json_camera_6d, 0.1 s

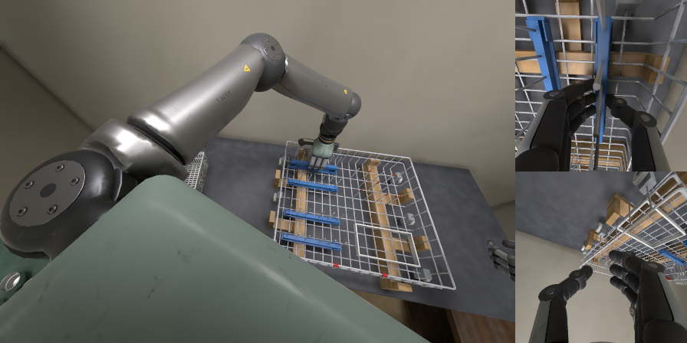R 615 194 426, -13 -13 98, -91 41 -7, 25, tips 0 -22 145, 23 20 147, 0 21 146, -23 20 147. L 250 -35 750, -1 57 82, 23 -80 56, 9, tips 0 13 145, 23 -14 147, 0 -14 147, -23 -13 147. Base. Camera 732, 0 -53 -85
{"right": {"position": [0.615, 0.194, 0.426], "rotation": [0.393, 0.904, 0.170, -0.911, 0.408, -0.065], "gripper": 0.025, "thumb": [0.000, -0.022, 0.145], "index": [0.023, 0.020, 0.147], "middle": [0.000, 0.021, 0.146], "ring": [-0.023, 0.020, 0.147]}, "left": {"position": [0.250, -0.035, 0.750], "rotation": [-0.974, -0.191, 0.121, 0.225, -0.799, 0.558], "gripper": 0.009, "thumb": [0.000, 0.013, 0.145], "index": [0.023, -0.014, 0.147], "middle": [0.000, -0.014, 0.147], "ring": [-0.023, -0.013, 0.147]}, "base": [0.000, 0.000, 0.000]}

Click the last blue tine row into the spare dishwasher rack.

{"right": {"position": [0.615, 0.194, 0.426], "rotation": [0.393, 0.904, 0.170, -0.911, 0.408, -0.065], "gripper": 0.025, "thumb": [0.000, -0.022, 0.145], "index": [0.023, 0.021, 0.146], "middle": [0.000, 0.020, 0.146], "ring": [-0.023, 0.021, 0.147]}, "left": {"position": [0.249, -0.033, 0.753], "rotation": [-0.976, -0.192, 0.103, 0.216, -0.803, 0.555], "gripper": 0.000, "thumb": [0.000, 0.002, 0.141], "index": [0.023, -0.008, 0.144], "middle": [0.000, -0.008, 0.145], "ring": [-0.023, -0.005, 0.144]}, "base": [0.000, 0.000, 0.000]}
